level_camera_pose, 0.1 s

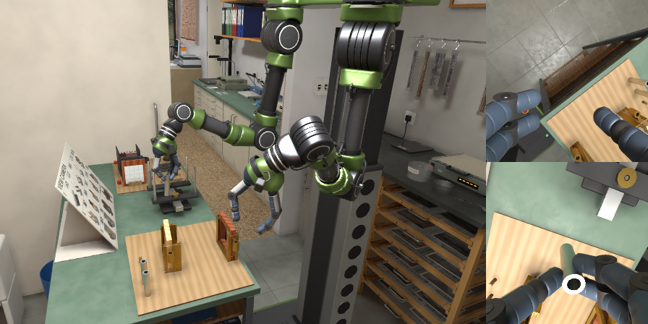R -255 523 1116, 0 100 -1, 67 1 74, 7, tips 0 -11 144, 12 13 146, -12 14 146. L 32 421 676, -24 97 -10, -93 -20 31, 46, tips 0 32 145, 12 -31 147, -12 -31 147. Base. Camera 1605, 2 38 93, 100 -4 0
R436631529500600499567501574007t500500500i500500500m500500500 L508605419476597490407480531046t500500500i500500500m500500500 B500500500

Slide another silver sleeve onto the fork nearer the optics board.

R438625549500600500574500568000t500507497i500493497m500494498
